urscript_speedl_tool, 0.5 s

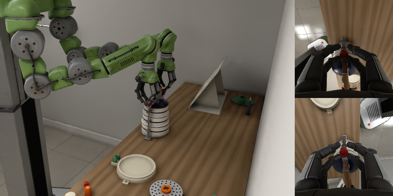R 13 501 1159, 0 100 0, -86 0 52, 15, tips 18 -16 147, 18 15 146, -18 15 146, -18 -16 147. L 107 503 1348, 0 100 0, 85 -1 -52, 15, tips 19 15 147, 18 -15 147, -18 -16 147, -18 16 147. Base. Camera 724, 1 39 92, 100 -3 0

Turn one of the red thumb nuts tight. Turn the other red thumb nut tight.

speedl(in_tool([-0.018, -0.030, 0.003, -0.01, 0.00, -2.10]), a=5) # right
rq_move(225) # right
set_thumb([0.000, 0.000, 0.000]) # right
set_index([0.000, 0.000, 0.000]) # right
set_middle([0.000, 0.000, 0.000]) # right
set_ring([0.000, 0.000, 0.000]) # right
speedl(in_tool([-0.018, -0.030, 0.004, 0.00, 0.00, -2.10]), a=5) # left
rq_move(225) # left
set_thumb([0.000, 0.000, 0.000]) # left
set_index([0.000, 0.000, 0.000]) # left
set_middle([0.000, 0.000, 0.000]) # left
set_ring([0.000, 0.000, 0.000]) # left
set_base([0.000, 0.000, 0.000])
